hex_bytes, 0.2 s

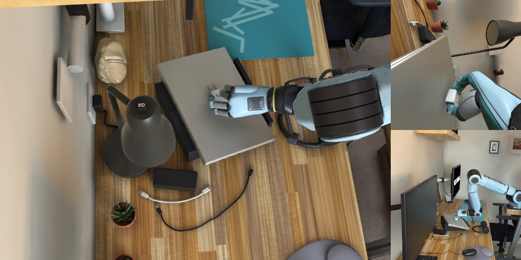R 90 1177 524, -57 65 51, -82 -37 -44, 30, tips 16 23 124, 24 68 125, 6 69 125, -10 43 56, -22 42 51. Camera 1266, 2 94 35, 100 -2 0

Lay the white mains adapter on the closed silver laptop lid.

8087F68057FF8007FFD5C7F17FE802800800800800800800800800800800800800
